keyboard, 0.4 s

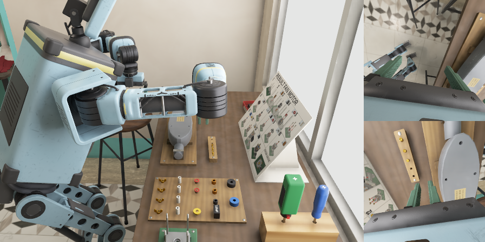R 86 622 1093, 0 100 -1, -100 0 4, 20. L -223 591 1238, 0 100 0, 100 0 -5, 110. Base. Camera 716, 0 49 87, 100 0 0

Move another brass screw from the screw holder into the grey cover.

R> d31 f40 s54
